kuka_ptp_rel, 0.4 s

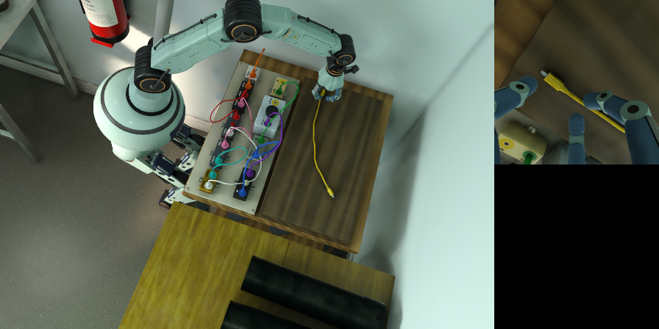R joints -21 30 79 -4 60 102, 522 204 869, 0 2 -100, 17 -99 -2, 44, tips 0 -56 147, 15 9 146, -15 9 147. Torso joints 156. Base. Camera 440 -784 2196, -7 43 -90, 95 31 8

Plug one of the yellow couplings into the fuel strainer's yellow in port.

PTP_REL {A1 -0.10, A2 -0.49, A3 0.94, A4 -0.09, A5 -0.53, A6 6.03}
GRIP(44.8)
